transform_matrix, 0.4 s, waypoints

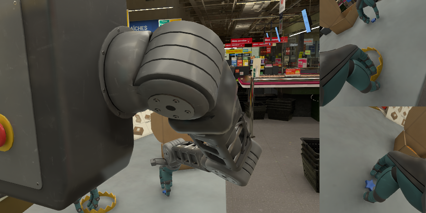R 606 50 838, 0 1 -100, 79 61 1, 47, tips 15 16 125, 21 78 125, 4 78 125, -13 79 122. L 367 247 836, 0 1 -100, -93 36 1, 26, tips 15 -26 124, 21 -67 125, 4 -68 126, -12 -68 122. Base. Camera -285 -377 1344, 88 44 -17, 44 -90 -4
right matrix: -0.613 0.790 -0.001 0.606 0.790 0.613 0.010 0.050 0.008 0.005 -1.000 0.838; gripper: 0.047; thumb: 0.015 0.016 0.125; index: 0.021 0.078 0.125; middle: 0.004 0.078 0.125; ring: -0.013 0.079 0.122
left matrix: -0.363 -0.932 -0.003 0.367 -0.932 0.363 0.008 0.247 -0.007 0.005 -1.000 0.836; gripper: 0.026; thumb: 0.015 -0.026 0.124; index: 0.021 -0.067 0.125; middle: 0.004 -0.068 0.126; ring: -0.012 -0.068 0.122
base: 0.000 0.000 0.000

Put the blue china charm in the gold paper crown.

right matrix: -0.613 0.790 0.000 0.606 0.790 0.613 0.010 0.051 0.008 0.007 -1.000 0.835; gripper: 0.041; thumb: 0.015 0.022 0.124; index: 0.021 0.074 0.125; middle: 0.004 0.073 0.125; ring: -0.013 0.074 0.122
left matrix: -0.364 -0.931 -0.003 0.367 -0.931 0.364 0.008 0.247 -0.006 0.005 -1.000 0.834; gripper: 0.021; thumb: 0.015 -0.031 0.124; index: 0.021 -0.063 0.125; middle: 0.004 -0.062 0.125; ring: -0.012 -0.062 0.122
